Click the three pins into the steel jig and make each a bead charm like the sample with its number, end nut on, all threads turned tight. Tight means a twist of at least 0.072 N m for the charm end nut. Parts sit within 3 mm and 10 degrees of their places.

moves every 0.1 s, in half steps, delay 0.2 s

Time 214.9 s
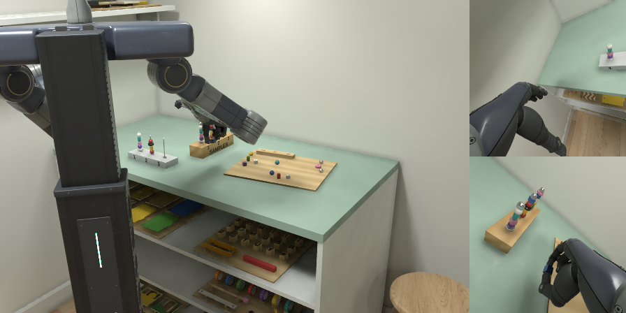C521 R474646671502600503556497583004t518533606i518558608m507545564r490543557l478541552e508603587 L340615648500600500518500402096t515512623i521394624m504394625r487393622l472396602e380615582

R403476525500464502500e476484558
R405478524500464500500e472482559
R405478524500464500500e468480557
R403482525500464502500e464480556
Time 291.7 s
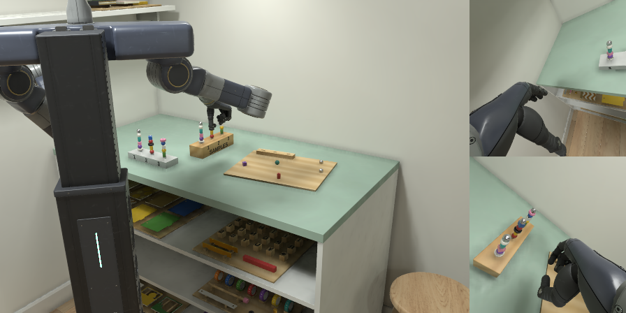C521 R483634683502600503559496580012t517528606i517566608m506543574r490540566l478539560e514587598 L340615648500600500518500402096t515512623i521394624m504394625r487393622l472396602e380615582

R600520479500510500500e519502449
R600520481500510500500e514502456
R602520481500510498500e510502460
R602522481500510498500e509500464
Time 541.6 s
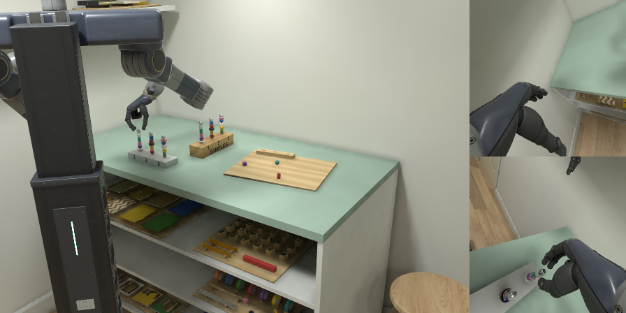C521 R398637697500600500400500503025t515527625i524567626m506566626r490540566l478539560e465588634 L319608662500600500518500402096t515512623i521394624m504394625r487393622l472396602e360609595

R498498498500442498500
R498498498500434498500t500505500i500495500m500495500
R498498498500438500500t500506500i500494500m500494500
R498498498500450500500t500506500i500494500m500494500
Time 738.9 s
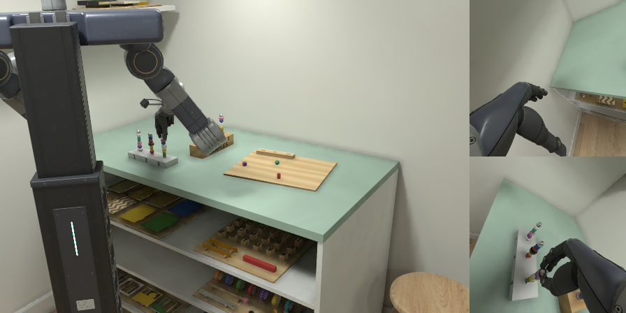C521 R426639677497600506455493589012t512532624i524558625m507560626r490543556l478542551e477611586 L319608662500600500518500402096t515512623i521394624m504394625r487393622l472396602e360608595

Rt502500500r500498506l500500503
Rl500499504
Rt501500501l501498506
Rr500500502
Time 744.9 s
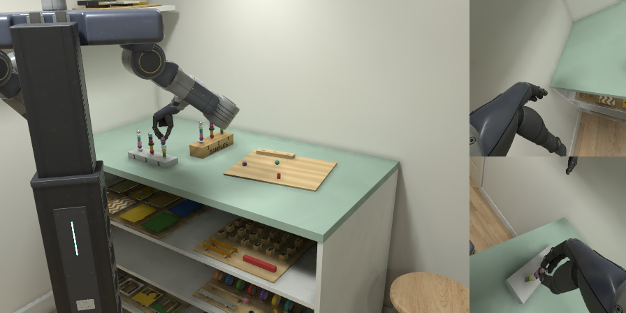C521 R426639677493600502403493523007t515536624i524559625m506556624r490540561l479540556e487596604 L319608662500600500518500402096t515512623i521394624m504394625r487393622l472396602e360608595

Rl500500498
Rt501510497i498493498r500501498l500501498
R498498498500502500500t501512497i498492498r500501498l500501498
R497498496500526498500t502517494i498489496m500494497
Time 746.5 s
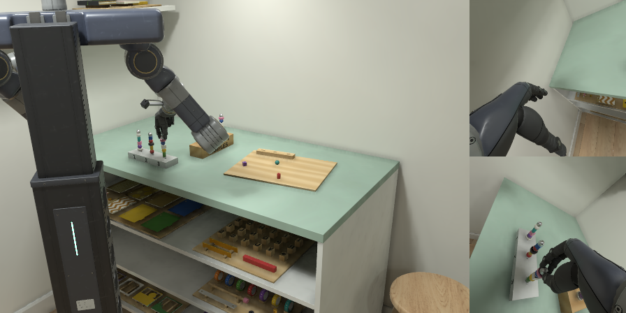C521 R426640677497600506455493589001t511539623i525557625m506553624r490543556l478542551e479609586 L319608662500600500518500402096t515512623i521394624m504394625r487393622l472396602e360608595

Rt500498500i500501500m500502500
R497498496t500497500i500502500m500503500
Rt500497500i500503499m500505500
Rt502495500i499504499m500506500r500500503l500499501
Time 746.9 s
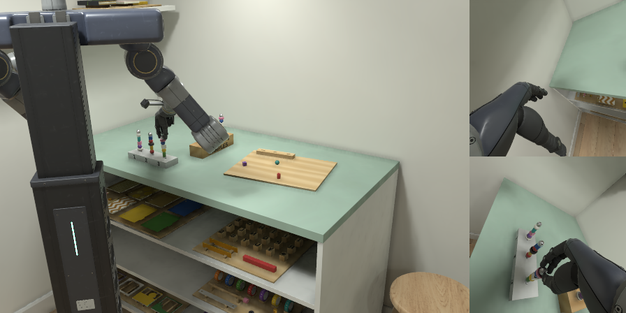C521 R426639677497600507455493589006t510536623i525560626m506555624r490543556l478542551e479609586 L319608662500600500518500402096t515512623i521394624m504394625r487393622l472396602e360608595

Rt503496501i499503500m500505501r500499504l501498505
Rt504497501m500504501r500498507l500499504
Rl500499503
Rr500501503l500500502
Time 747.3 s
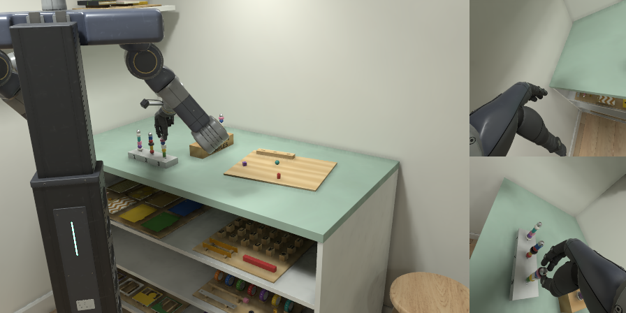C521 R426639677497600506455493589016t512531624i524564625m506562625r490542559l478540554e479609586 L319608662500600500518500402096t515512623i521394624m504394625r487393622l472396602e360608595

Rt501500500r500500502
Rr500500502l501500502
hold
Rr500500502l500500502
R497498496t500502500i499497500m500498500l500499502
R495498497t500505500i499494500m500496500
Rm500496500l501500501
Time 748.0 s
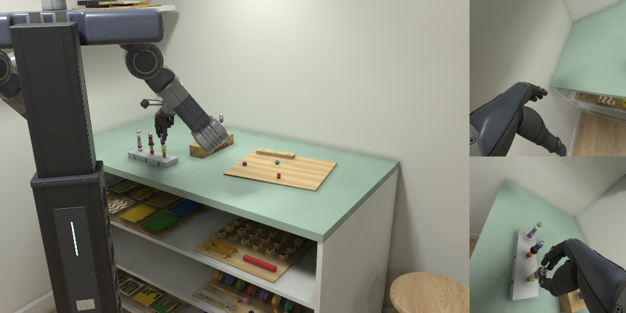C521 R426639677497600506455493589018t515531624i524564626m506563625r490541565l478540558e479609586 L319608662500600500518500402096t515512623i521394624m504394625r487393622l472396602e360608595

Rt500504500i500494500m500496500
Rt500499500i500499499m500496500
Ri500499499m500495500
R500498498t501504499i500497499m500500499
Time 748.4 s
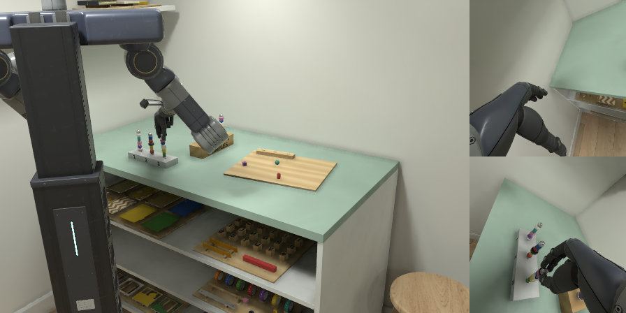C521 R426639676497600506455493589010t515534625i524559626m506559625r490541566l479539560e479609586 L319608662500600500518500402096t515512623i521394624m504394625r487393622l472396602e360608595

Rt501510498i499495499m500500499r500500498l500500498
Rr500500497
Rt501508498i499495499m500498499l501500497
Rm500497499r500500497
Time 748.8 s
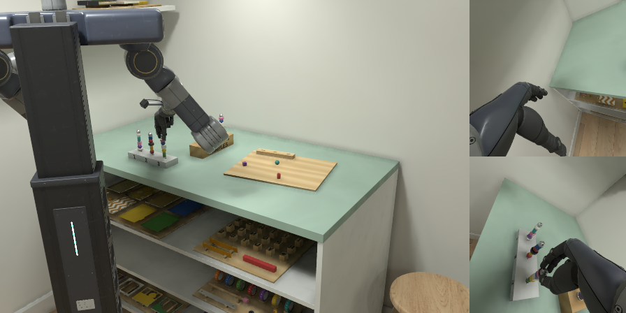C521 R426639676497600506455493589008t515534625i524557626m506558625r490541566l479539559e479609586 L319608662500600500518500402096t515512623i521394624m504394625r487393622l472396602e360608595

Rt501508497i499494498r500500497l501500497
Rr500500497
Ri499494498r500500497l500500498
Rr500500497l500500498
Rl500501498
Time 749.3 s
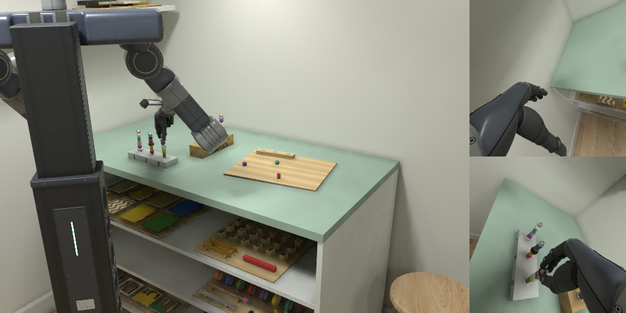C521 R426639676497600506455493589007t514535624i524557626m506558625r490541561l479539555e479609586 L319608662500600500518500402096t515512623i521394624m504394625r487393622l472396602e360608595

Rt502509498r500501497l500501498
R499498496
hold
Ri498494498m500496498r500501499l500501499
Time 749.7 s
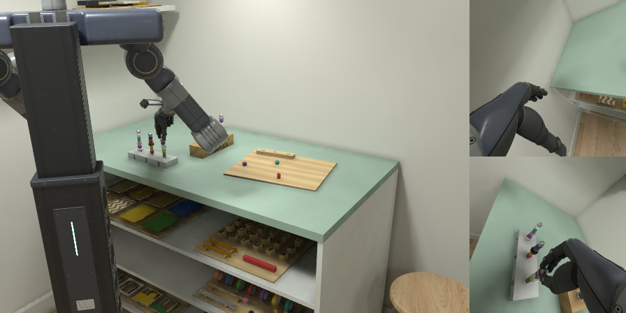C521 R426639676497600506455493589007t514535624i524556626m506558625r490541558l479540552e479609586 L319608662500600500518500402096t515512623i521394624m504394625r487393622l472396602e360608595

Rt502507498i498495499m500497499
Rt501503499i500498499m500499499
Rt500499500i500501500m500501500r500499500l500499501
Rt500498500i500502500m500502500
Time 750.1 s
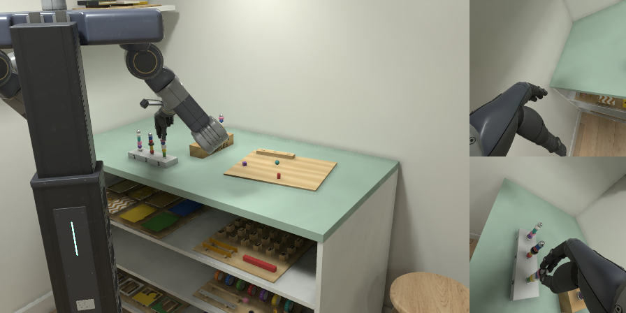C521 R426639676497600506455493589007t514535624i524557626m506558625r490542557l478541551e479609586 L319608662500600500518500402096t515512623i521394624m504394625r487393622l472396602e360608595

Rt500497500i500503500m500503500
Rt500496500i500504500m500504500
Rt501496500i500507499m500505500r500500503l501499503
Ri500505500r500499504l501499504
Rr499501505l500500503
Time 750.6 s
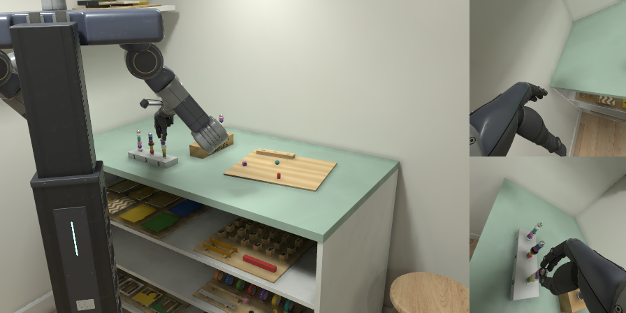C521 R426639676497600506455493589014t514531625i524560626m506561625r490541557l478540552e479609586 L319608662500600500518500402096t515512623i521394624m504394625r487393622l472396602e360608595

Rr500500505l500500502
Ri499500500r500500504l500500502
Rr500499503
Rl500500502
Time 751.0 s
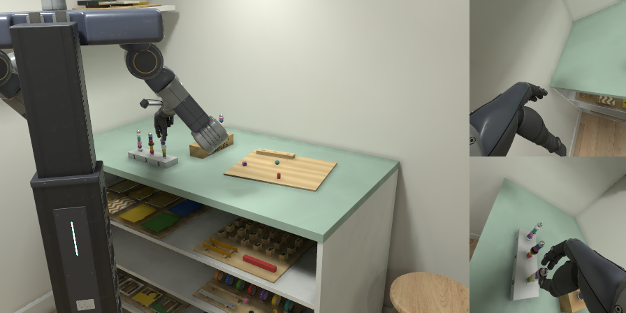C521 R426639676497600506455493589021t515529624i524565626m506565625r490541562l478539556e479609586 L319608662500600500518500402096t515512623i521394624m504394625r487393622l472396602e360608595

Rr500500501
Rr500500501l501500502
Rt500497500i500503500m500503500
R497482496
R498466498
R490464503500496498500
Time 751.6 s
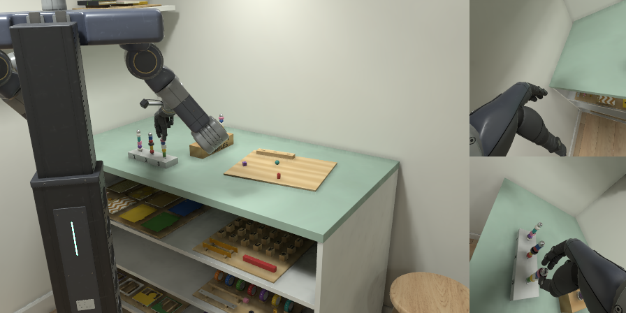C521 R426639676497600506455493589022t515528624i523566626m506565625r490540566l479539559e479609586 L319608662500600500518500402096t515512623i521394624m504394625r487393622l472396602e360608595

R479472511500494500500
R463484522500490500500
R444496533500488500500
R430500545500486500500
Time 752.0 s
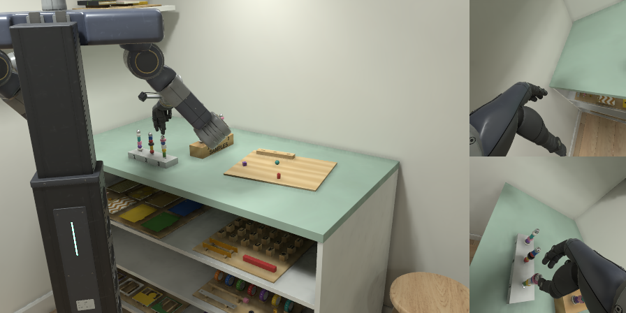C521 R424632678497600506453493588027t515526624i523568626m506568625r490540566l479539560e481607591 L319608662500600500518500402096t515512623i521394624m504394625r487393622l472396602e360608595

R422500550500484500500
R424500548502484500500e476472582
R430500545502486500500
R446500532502488502500
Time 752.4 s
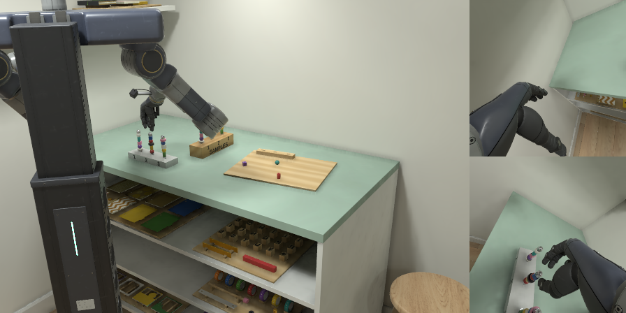C521 R409632687497600505443494582027t515526624i523568626m506568625r490540566l479539560e477603608 L319608662500600500518500402096t515512623i521394624m504394625r487393622l472396602e360608595

R465498521502492502500
R483498511
R494498501
hold
